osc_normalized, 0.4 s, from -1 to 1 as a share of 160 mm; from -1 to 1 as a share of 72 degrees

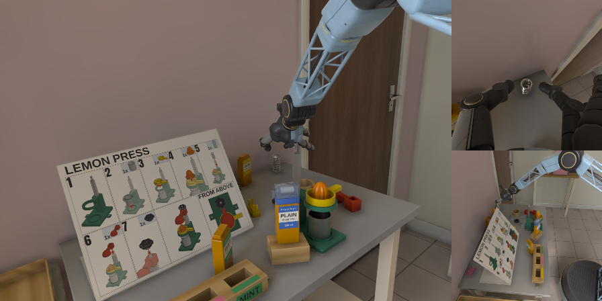R 1092 -48 116, 75 -7 -66, -9 -100 0, 49, tips 0 -37 176, 30 125 157, 0 35 178, -30 125 157. Base. Camera 80 383 456, 93 -21 -30, -24 -97 -8

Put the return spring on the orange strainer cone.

[0.075, -0.004, -0.197, -0.001, -0.007, 0.000, 0.48, 0.000, 0.026, -0.006, 0.000, -0.006, 0.002, 0.000, -0.033, -0.006, 0.000, -0.006, -0.001, 0.000, 0.000, 0.000]
